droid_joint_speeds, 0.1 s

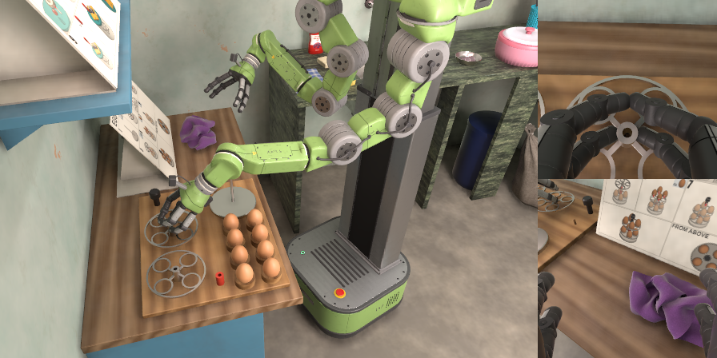R joints 70 -43 49 117 105 -128 77, 360 -346 162, 81 21 -55, 25 -97 0, 126, tips 18 -74 147, 18 74 147, -18 74 147, -18 -74 147. L joints -15 8 49 41 19 -60 102, 732 10 63, 69 -23 -68, -31 -95 0, 0, tips 18 7 143, 18 -5 142, -18 -15 145, -18 16 146. Torso joints 687. Base. Camera 930 852 884, -41 -65 -63, -84 54 -1

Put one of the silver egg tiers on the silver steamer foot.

[0.01, 0.00, 0.00, 0.00, 0.01, -0.01, 0.00, 0.00, 0.000, 0.000, 0.000, 0.000, 0.000, 0.000, 0.000, 0.000, 0.000, 0.000, 0.000, 0.000, 0.00, -0.05, 0.19, 0.06, 0.07, -0.24, 0.09, 1.00, 0.000, 0.000, 0.000, 0.000, 0.000, 0.000, 0.000, 0.000, 0.000, 0.000, 0.000, 0.000, 0.000, 0.000, 0.000, 0.00]
